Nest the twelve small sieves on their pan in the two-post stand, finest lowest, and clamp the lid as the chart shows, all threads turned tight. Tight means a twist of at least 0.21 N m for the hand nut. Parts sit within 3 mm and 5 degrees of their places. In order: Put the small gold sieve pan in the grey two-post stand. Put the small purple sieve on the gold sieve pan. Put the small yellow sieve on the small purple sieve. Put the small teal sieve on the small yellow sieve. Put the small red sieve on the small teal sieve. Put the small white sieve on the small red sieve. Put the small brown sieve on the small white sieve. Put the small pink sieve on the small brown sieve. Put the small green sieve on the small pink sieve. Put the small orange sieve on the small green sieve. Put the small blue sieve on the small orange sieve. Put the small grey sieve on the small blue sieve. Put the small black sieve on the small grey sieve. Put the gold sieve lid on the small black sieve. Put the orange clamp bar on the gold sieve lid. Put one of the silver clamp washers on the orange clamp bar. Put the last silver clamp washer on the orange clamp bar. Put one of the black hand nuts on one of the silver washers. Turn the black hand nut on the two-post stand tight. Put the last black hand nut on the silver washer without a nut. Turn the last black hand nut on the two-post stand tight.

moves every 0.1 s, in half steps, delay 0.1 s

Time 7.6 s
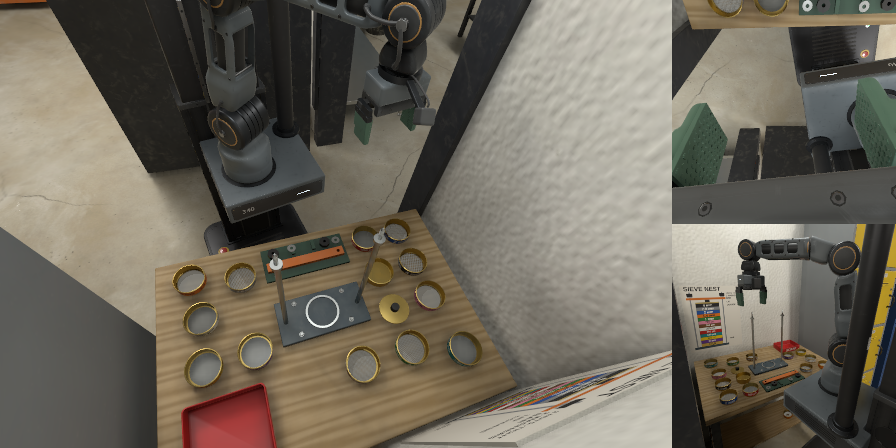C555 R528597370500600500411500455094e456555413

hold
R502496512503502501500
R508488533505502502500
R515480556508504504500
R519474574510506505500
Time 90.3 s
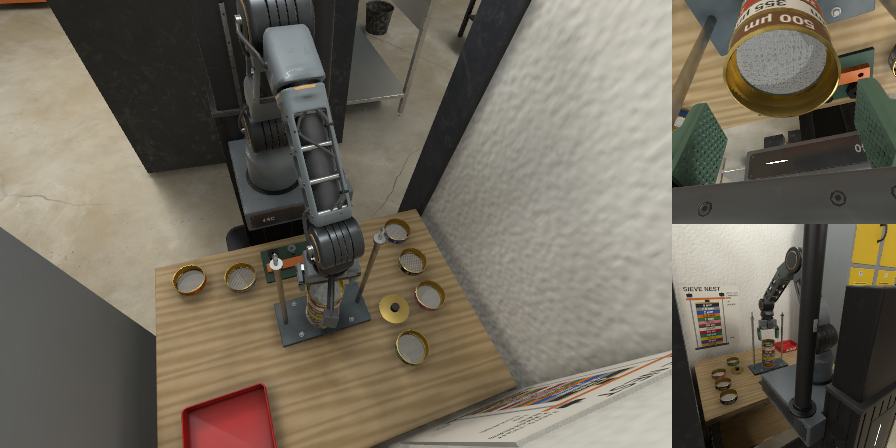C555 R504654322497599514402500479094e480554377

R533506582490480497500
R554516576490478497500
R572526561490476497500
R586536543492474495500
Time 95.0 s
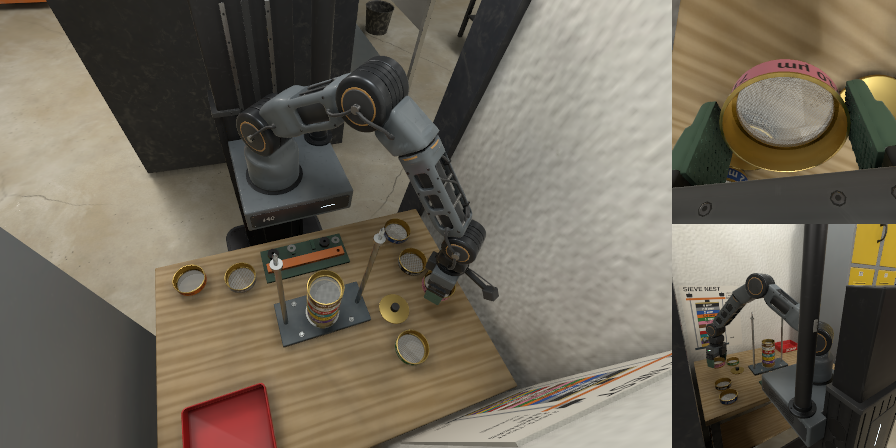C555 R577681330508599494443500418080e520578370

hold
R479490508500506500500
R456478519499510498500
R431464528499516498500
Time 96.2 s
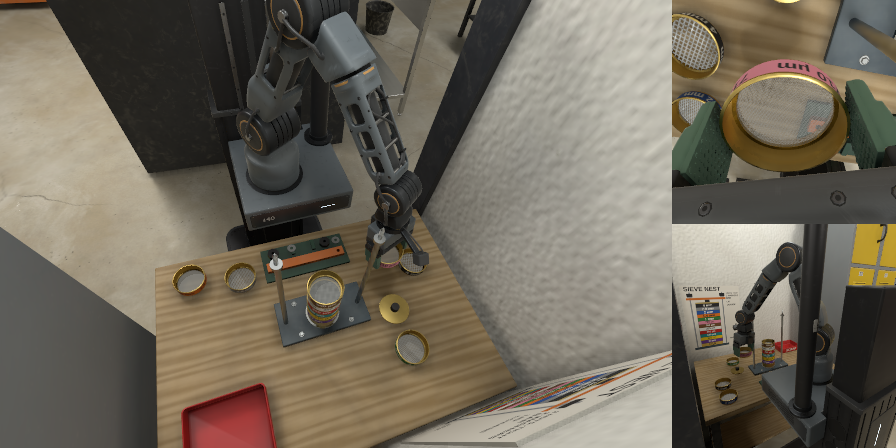C555 R538662342509599489421500439080e492553386

R405458484500520500500
R409460468501520502500
R412466454501522502500
R421472438501522502500
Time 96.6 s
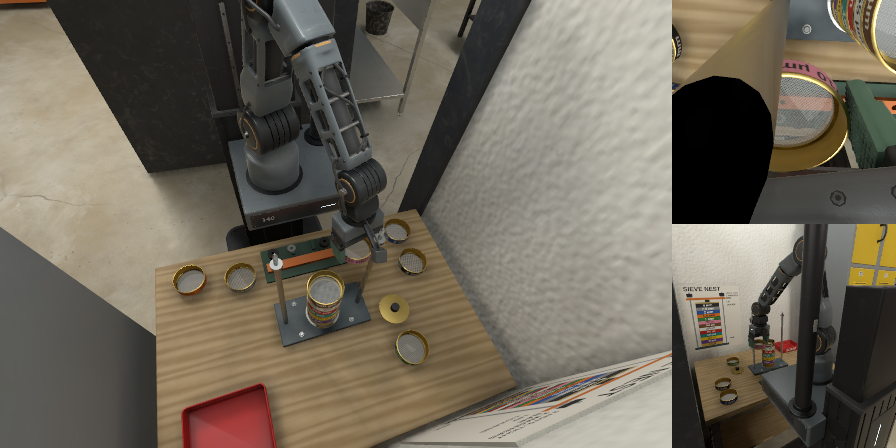C555 R519654338508599488413501451080e478549394

R433480424501522504500
R453492419503520503500
R470504424503518503500
R484516444501512502500
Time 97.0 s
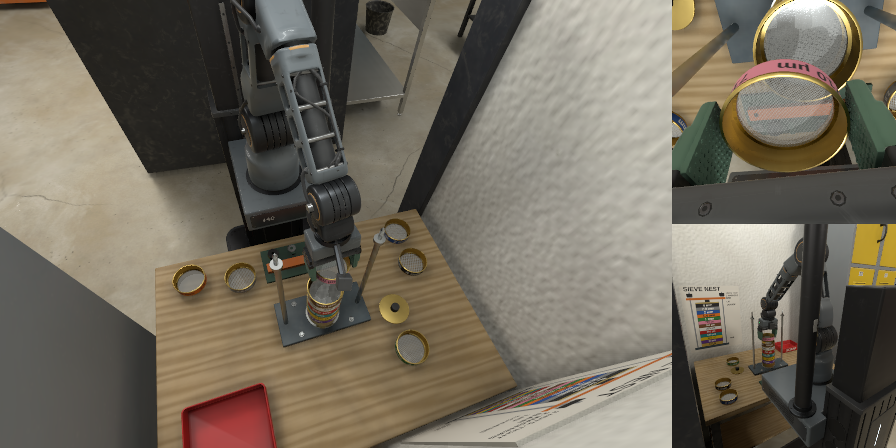C555 R506651324505599489406501465080e476549391

R493524469501508502500
R498524488
R500518496
R499512498
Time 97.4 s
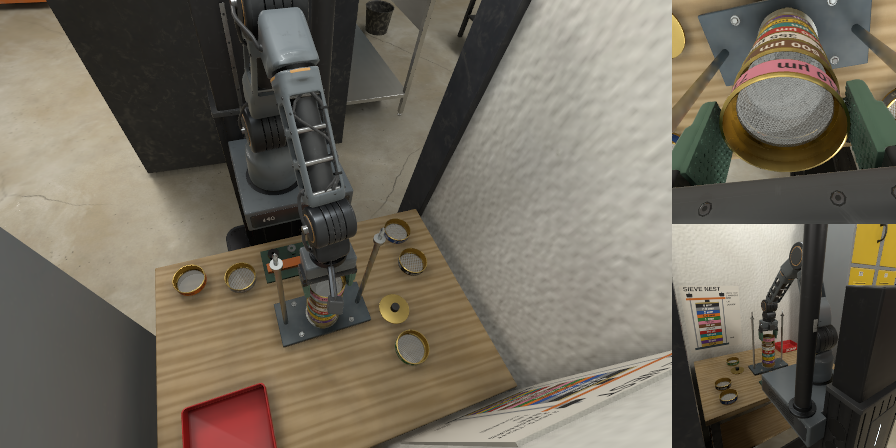C555 R505655318503599490405500470080e478551383

R500510500
R500510500
R500508500
hold
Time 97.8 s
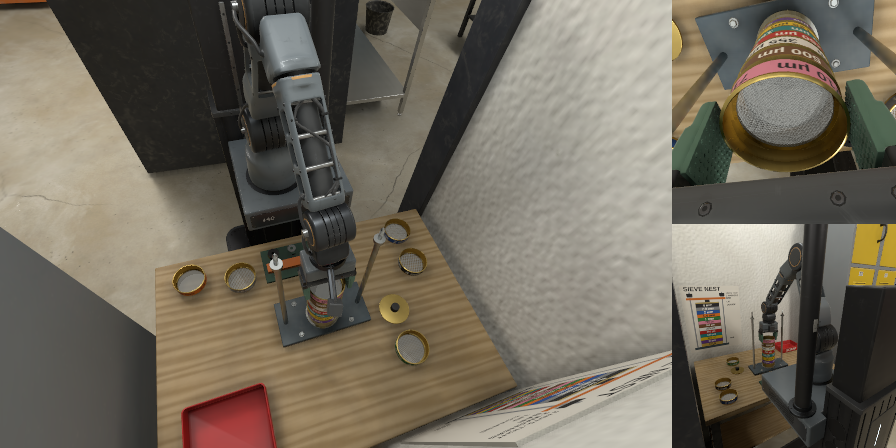C555 R505658318503599490405500470080e479552381

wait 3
R500500500499500498514
hold
R500502500500500500500
hold
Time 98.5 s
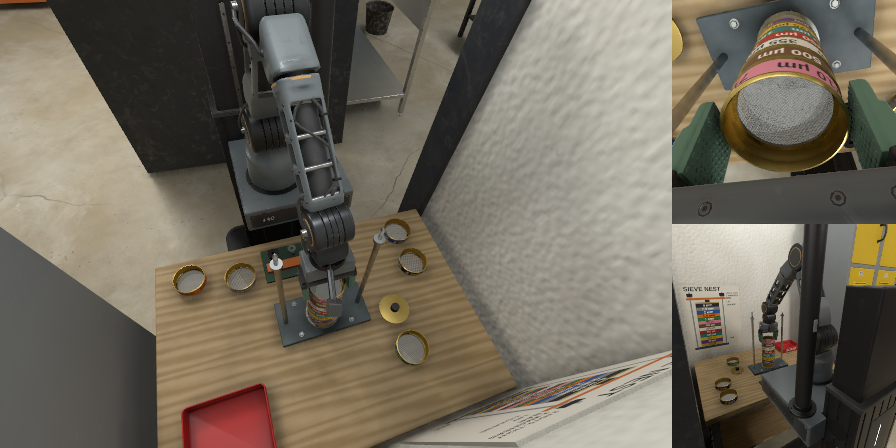C555 R505658318504599489405501470088e479552381

R500500500
hold
R500486500
R500464500
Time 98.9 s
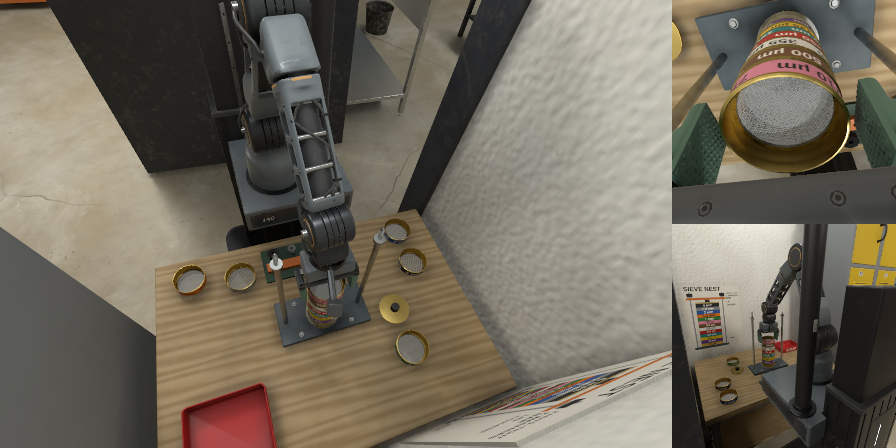C555 R505658318504599490405500470094e479552381

R500452504
R500458513498502501500
R504474533496508500500
R510490560495518498500
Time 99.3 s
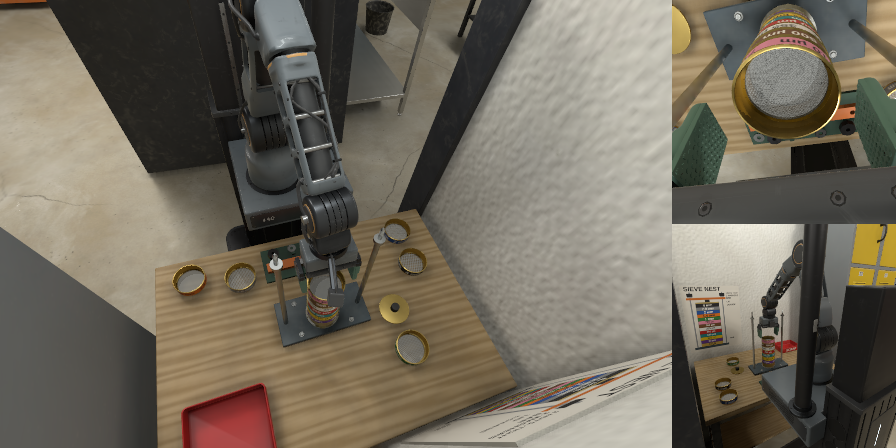C555 R505649320503599489404500471094e477550387

R524504576493524498500
R543514576491526499500
R563526562491526499500
R582536542491526499500
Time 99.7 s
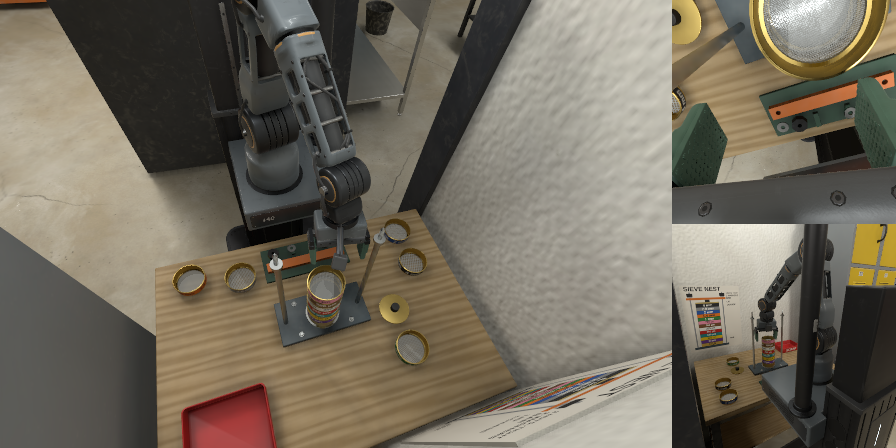C555 R511651334502598482401500487094e474548397

R593546521491524499500
R598554504491522499500
R595558490491522499500
R590560477491520499500
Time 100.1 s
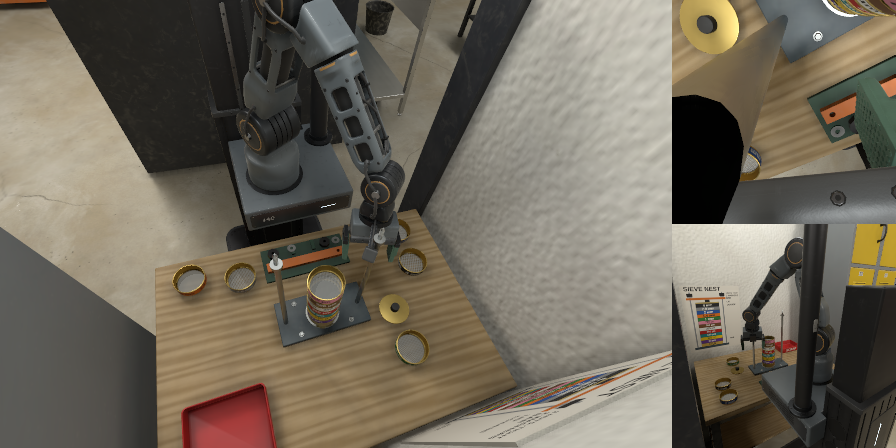C555 R530660338498597475400499505094e485551390

R584562462491518499500
R579564449491516499500
R573562437492516501500
R565560429490514502500
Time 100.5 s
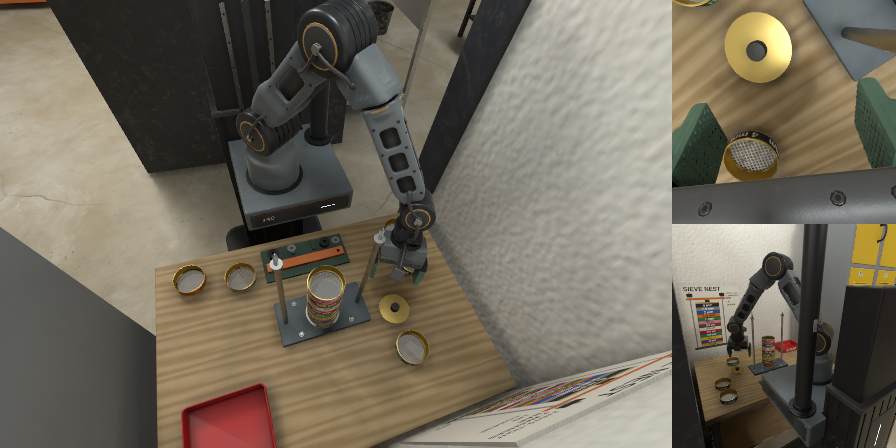C555 R548673330494595470402500518094e504561380

R556560422490512502500
R550558417492510501500
R542550423492510501500
R531542435492508501500
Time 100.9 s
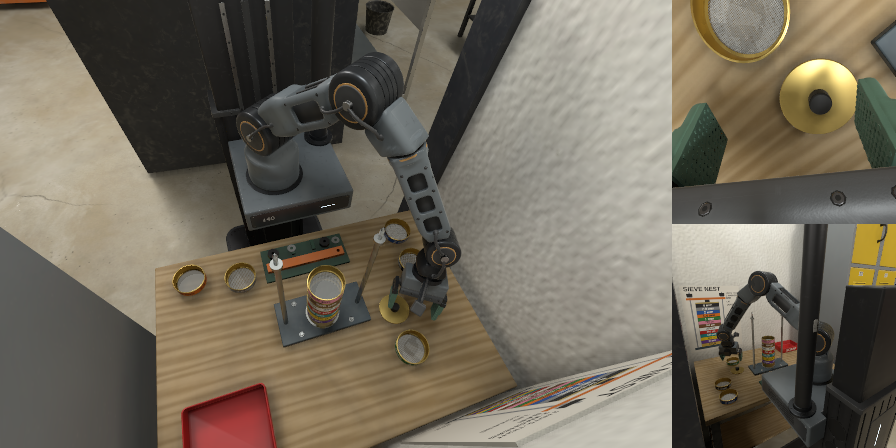C555 R559685314490593465404500527094e517576369

R518526457
R507512478
hold
hold
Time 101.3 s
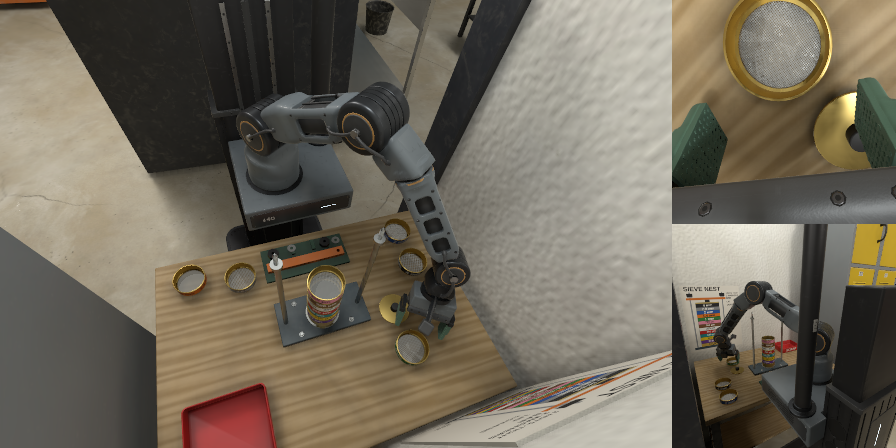C555 R563689306488592463404500529094e521586364

R499502498
hold
R498500488
R491502471
R486506456
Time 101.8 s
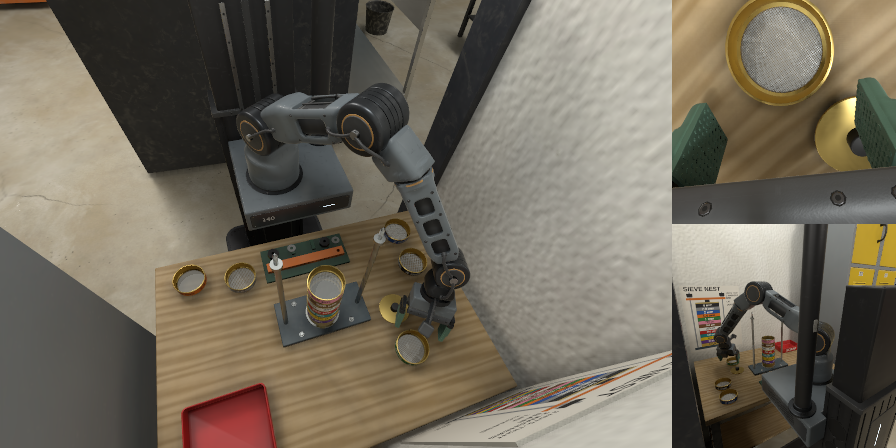C555 R562689305489592463404500529094e521586363

R484512451
R488520457
R491532471
R496536484
